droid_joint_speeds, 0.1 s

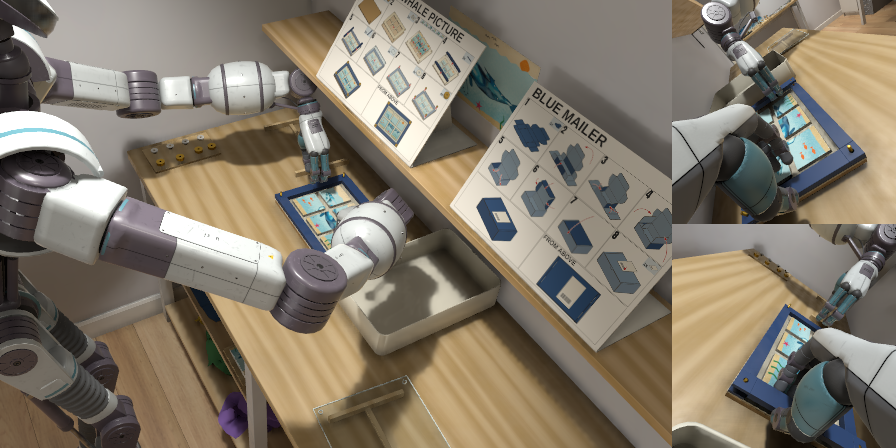R joints 78 36 -89 73 112 -52 -68, 720 -109 51, 0 2 -100, 2 100 2, 20, tips 22 36 153, 33 77 155, 9 77 154. L joints 60 28 -42 62 85 -81 -77, 766 182 78, 1 -3 -100, 4 100 -3, 32, tips 21 -32 153, 34 -84 155, 10 -84 154. Torso joints 548. Base. Camera -12 -1177 1342, 39 62 -68, 87 -50 5

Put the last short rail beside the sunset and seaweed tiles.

[-0.03, 0.00, 0.01, -0.02, 0.00, 0.01, -0.03, 0.96, 0.000, 0.000, 0.000, 0.000, 0.000, 0.000, 0.000, 0.000, 0.000, 0.00, 0.00, 0.00, 0.00, 0.00, 0.00, 0.00, 0.73, 0.000, 0.000, 0.000, 0.000, 0.000, 0.000, 0.000, 0.000, 0.000, 0.000, 0.000, 0.000, 0.00]
